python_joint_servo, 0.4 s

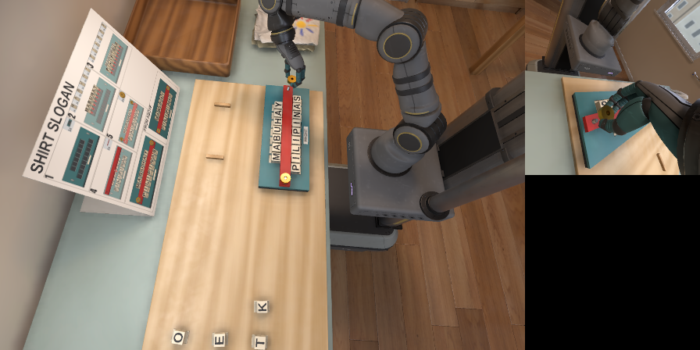R joints 39 35 16 69 9 110 -150, 410 -153 93, 0 1 -100, -62 79 1, 20, tips 13 23 104, 20 57 105, 5 55 105. Torso joints 358. Base. Camera 498 425 739, -4 -38 -93, -100 -7 7
arm.servo_j([0.678, 0.605, 0.283, 1.207, 0.156, 1.923, -2.624])
arm.gripper.move(0.020)
arm.move_thumb(0.013, 0.023, 0.104)
arm.move_index(0.020, 0.057, 0.105)
arm.move_middle(0.005, 0.055, 0.105)
torso.move(0.358)
base.move(0.000, 0.000, 0.000)

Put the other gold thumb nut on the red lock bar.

arm.servo_j([0.668, 0.623, 0.290, 1.203, 0.119, 1.924, -2.674])
arm.gripper.move(0.006)
arm.move_thumb(0.012, 0.030, 0.103)
arm.move_index(0.019, 0.052, 0.104)
arm.move_middle(0.005, 0.052, 0.104)
